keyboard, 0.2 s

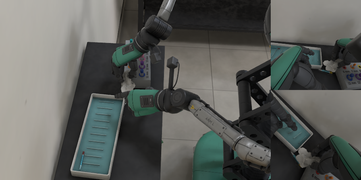R -36 899 842, -1 100 0, -100 -1 -8, 8, tips 12 30 125, 24 53 126, 6 51 127, -10 43 56, -22 42 51. L 3 872 750, -12 70 70, 99 0 17, 72, tips 15 12 123, 15 -106 124, 7 -43 74, -10 -40 66, -22 -39 59. Base. Camera 960, 0 75 66, 100 0 0

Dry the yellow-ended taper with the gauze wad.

R> d1 f2 s5 x8 L> x1
